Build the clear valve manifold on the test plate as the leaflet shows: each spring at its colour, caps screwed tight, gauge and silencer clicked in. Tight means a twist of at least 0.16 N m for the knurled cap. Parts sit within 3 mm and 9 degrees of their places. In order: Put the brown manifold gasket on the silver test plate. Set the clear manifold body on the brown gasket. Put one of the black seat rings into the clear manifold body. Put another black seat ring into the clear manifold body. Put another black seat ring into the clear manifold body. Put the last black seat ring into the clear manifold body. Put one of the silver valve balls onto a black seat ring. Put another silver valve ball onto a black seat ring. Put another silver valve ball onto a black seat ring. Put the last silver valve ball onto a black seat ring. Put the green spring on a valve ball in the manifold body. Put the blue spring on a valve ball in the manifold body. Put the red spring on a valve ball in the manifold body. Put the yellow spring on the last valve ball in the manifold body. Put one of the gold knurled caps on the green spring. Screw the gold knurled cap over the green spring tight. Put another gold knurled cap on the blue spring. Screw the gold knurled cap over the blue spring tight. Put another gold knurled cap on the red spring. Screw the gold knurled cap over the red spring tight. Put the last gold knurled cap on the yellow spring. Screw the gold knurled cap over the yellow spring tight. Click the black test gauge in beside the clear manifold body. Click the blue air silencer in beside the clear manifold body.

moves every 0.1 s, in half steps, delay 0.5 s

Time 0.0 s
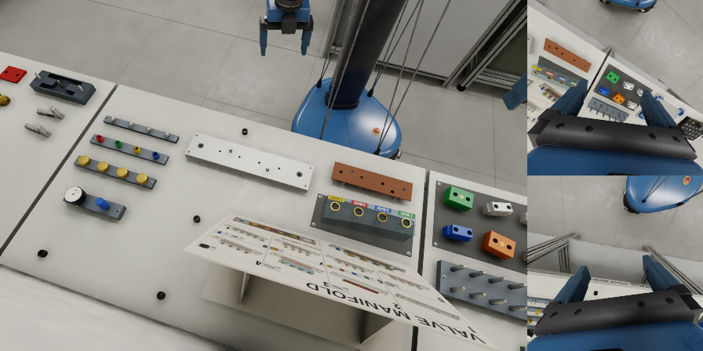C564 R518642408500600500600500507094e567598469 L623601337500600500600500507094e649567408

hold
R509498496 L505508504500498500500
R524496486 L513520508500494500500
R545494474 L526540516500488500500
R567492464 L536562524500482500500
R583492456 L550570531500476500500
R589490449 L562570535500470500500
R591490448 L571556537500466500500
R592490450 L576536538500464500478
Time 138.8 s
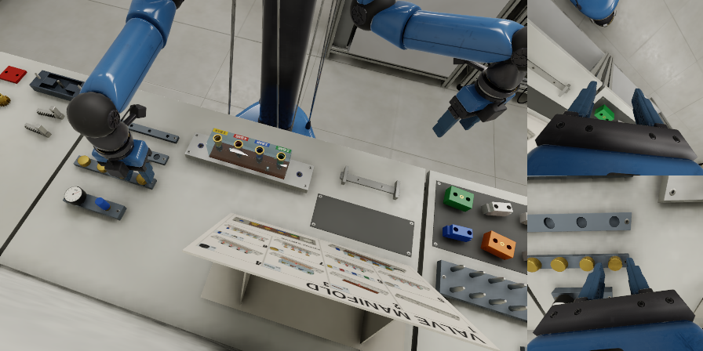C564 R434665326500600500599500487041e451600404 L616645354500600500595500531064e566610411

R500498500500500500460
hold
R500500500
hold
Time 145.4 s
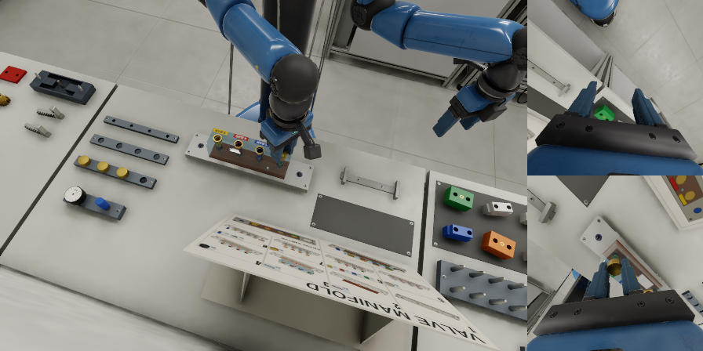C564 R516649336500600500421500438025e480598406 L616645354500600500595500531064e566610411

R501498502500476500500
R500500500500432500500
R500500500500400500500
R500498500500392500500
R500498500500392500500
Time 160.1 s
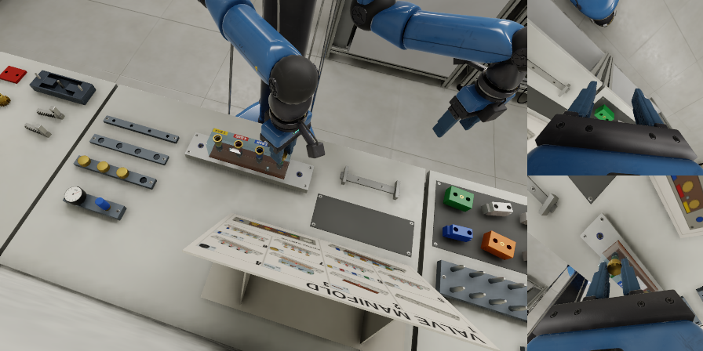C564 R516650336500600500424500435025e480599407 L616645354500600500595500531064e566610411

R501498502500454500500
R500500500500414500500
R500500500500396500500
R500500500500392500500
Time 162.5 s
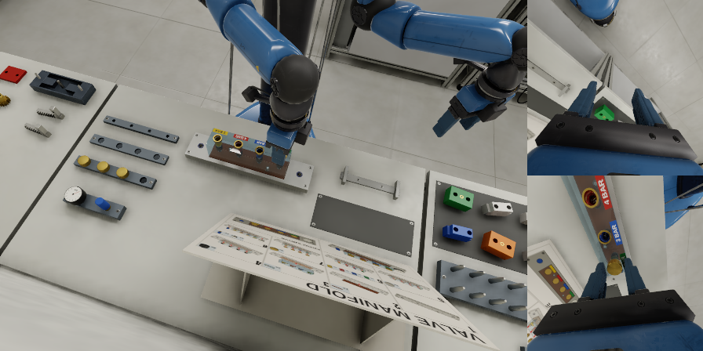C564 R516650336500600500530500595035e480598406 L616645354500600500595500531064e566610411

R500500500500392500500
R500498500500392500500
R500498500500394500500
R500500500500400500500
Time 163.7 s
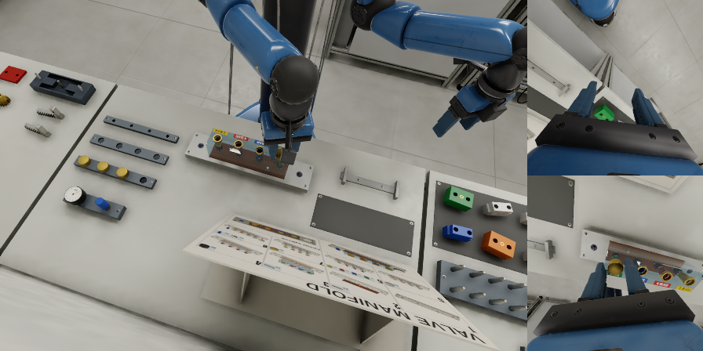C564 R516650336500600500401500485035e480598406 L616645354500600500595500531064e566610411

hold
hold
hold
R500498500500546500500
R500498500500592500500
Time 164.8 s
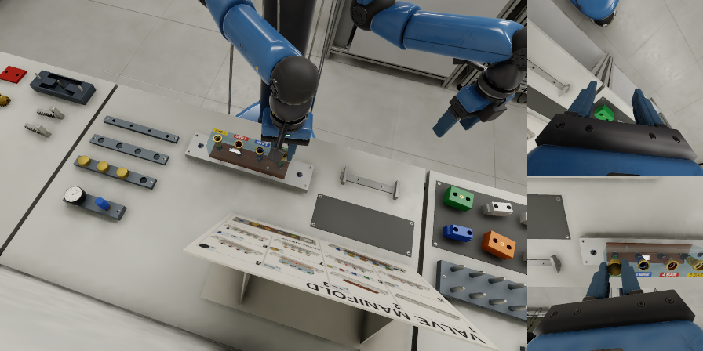C564 R516650336500600500402500519025e480598406 L616645354500600500595500531064e566610411

R499498502500608500500
R501498502500608500500
R501498502500608500500
R500498500500608500500
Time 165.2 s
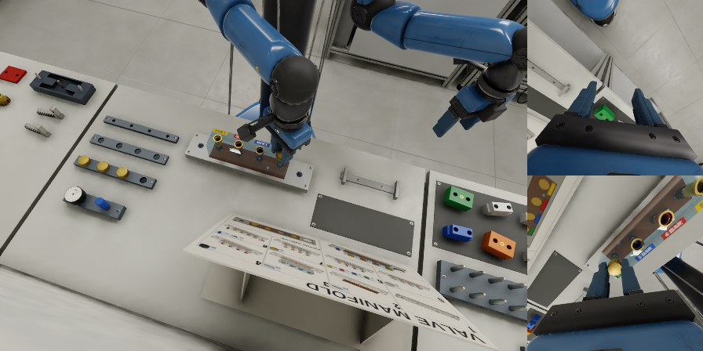C564 R516650336500600500447500585025e480598406 L616645354500600500595500531064e566610411

R500498500500608500500
R501498502500608500500
R501498502500608500500
R501498502500608500500
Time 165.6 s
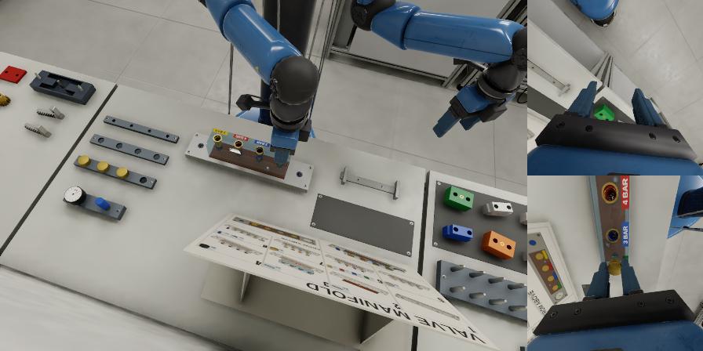C564 R516650336500600500526500596025e480598406 L616645353500600500595500531064e566610411

R501498502500608500500
R501498502500608500500
R501498502500608500500
R501498502500608500500
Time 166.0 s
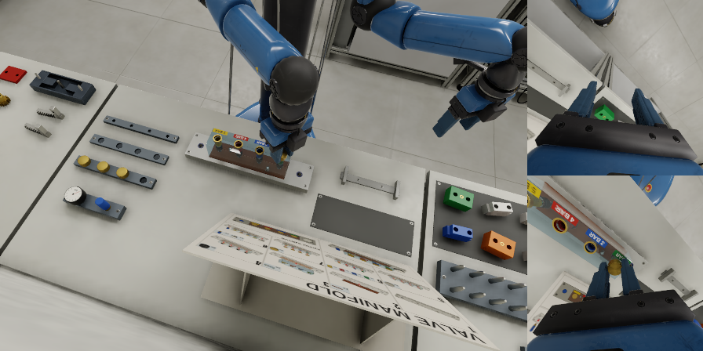C564 R516650336500600500589500546025e480598406 L616645353500600500595500531064e566610411

R501498502500608500500
R501498502500608500500
R501498502500608500500
R501498502500610500500
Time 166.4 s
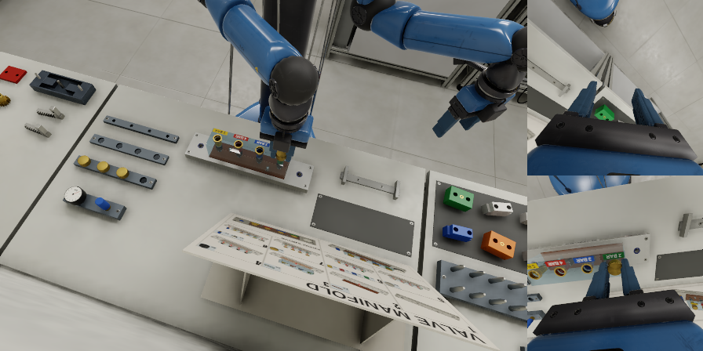C564 R516650336500600500594500466025e480598406 L616645353500600500595500531064e566610411

R500500500500610500500
R498500501500610500500
R497500503500610500500
R499500502500602500510
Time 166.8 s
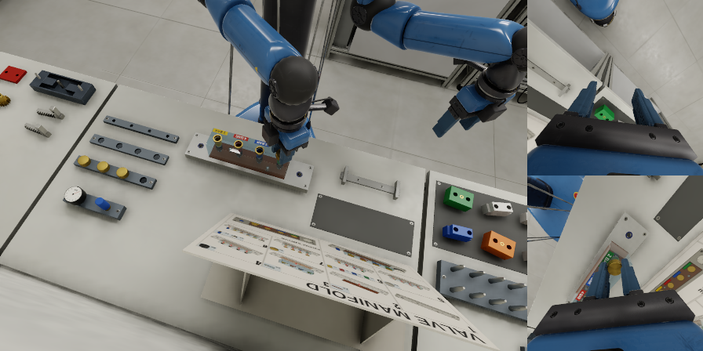C564 R516650336500600500540500408025e480599406 L616645353500600500595500531064e566610411

R501500502500564500509
R501500502
hold
R501500502502502499500
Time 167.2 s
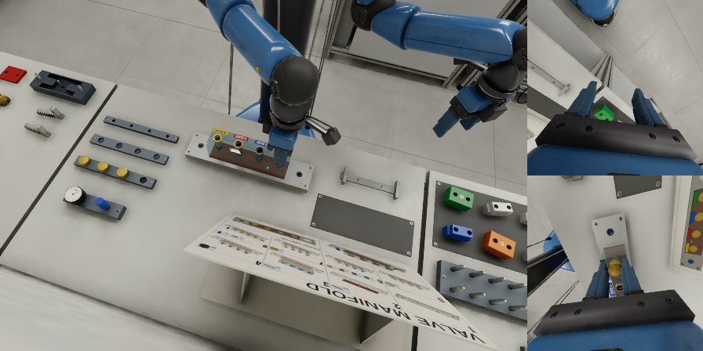C564 R517650335500600500460500408026e480598406 L617645353500600500595500531064e566610411

hold
hold
hold
hold
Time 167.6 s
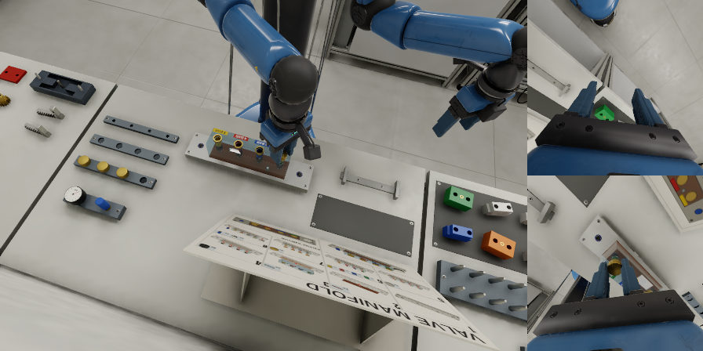C564 R516650336500600499422500438025e480599407 L616645354500600500595500531064e566610411

hold
R500486500
R496472499500498500500
R479474500500492500500
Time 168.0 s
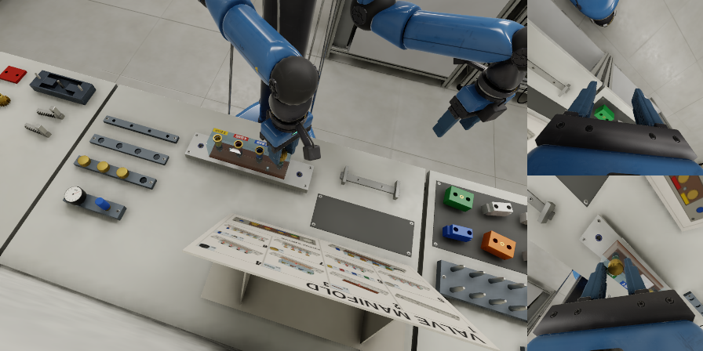C564 R516650336500600500421500438034e480598406 L616645354500600500595500531064e566610411

R458484498500486500500
R432496495500476500500
R413504495500468500500
R403510496500464500500
R398510495500462500506
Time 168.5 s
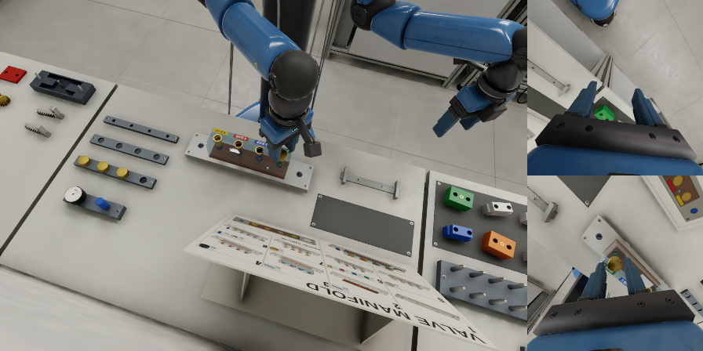C564 R516646336500600500422500437034e480598406 L616645354500600500595500531064e566610411

R398510493501462502500
R398510493499462502500
R398510495498462501500
R398510495500462500500
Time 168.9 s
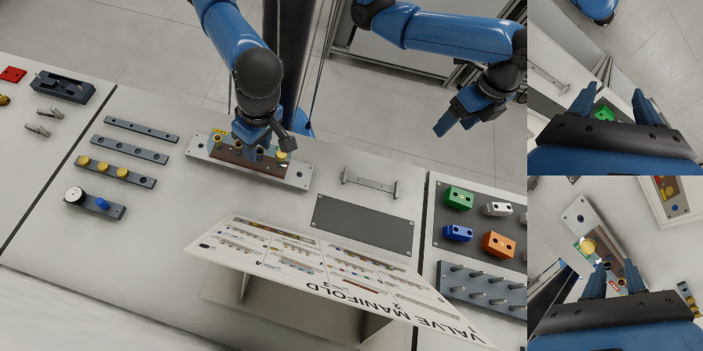C564 R500646335501600500436501423034e474601408 L616645354500600500595500531064e566610411

R396508494501462502500
R396510494501462502500
R398510495500462500500
R398508495500462500500
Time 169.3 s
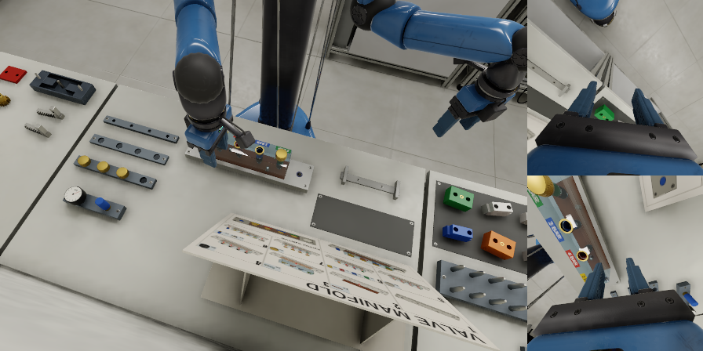C564 R477648333500600500461500408040e466603411 L616645354500600500595500531064e566610411

R398508493499462502500
R400510494499462502500
R409514496501466502500
R423518494501472502500
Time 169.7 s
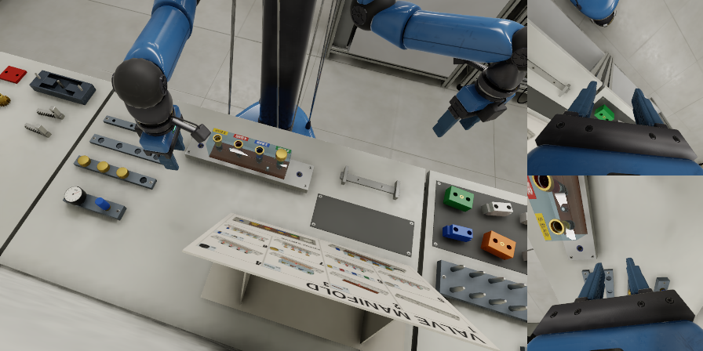C564 R454651332501600500489500401040e459603411 L616645354500600500595500531064e566610411

R447526497500480500500
R468532499500488500500
R485528500
R496518499499498502500
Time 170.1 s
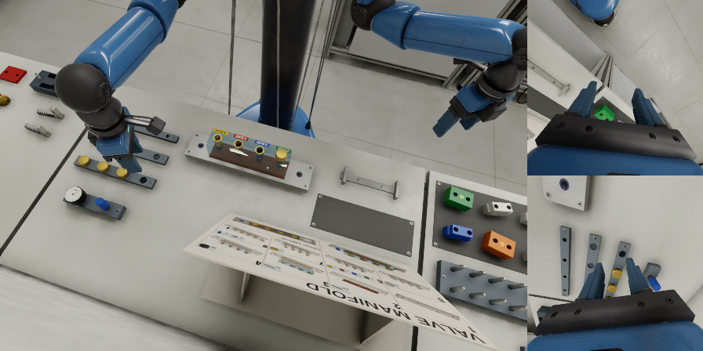C564 R432653331500600500518500402040e451602409 L616645354500600500595500531064e566610411

hold
hold
R500500500
hold
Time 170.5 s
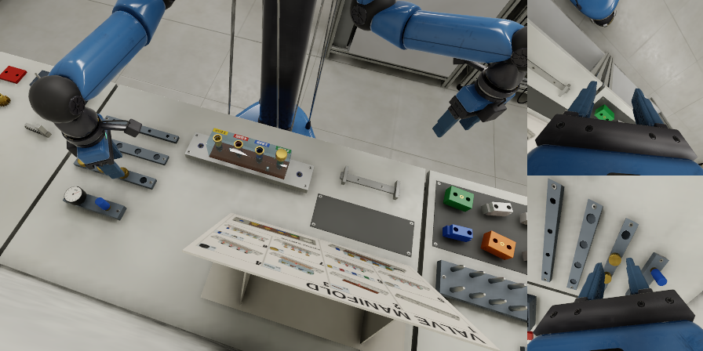C564 R421659330501600501531500405040e446600406 L616645354500600500595500531064e566610411

R500502500
R502510501
R503520503
R503524503
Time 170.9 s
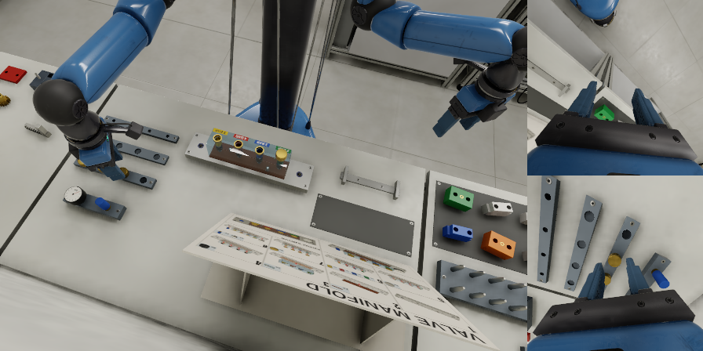C564 R421661330500600500531500405040e446600406 L616645354500600500595500531064e566610411

R501524502
R500518500
R500510500
hold
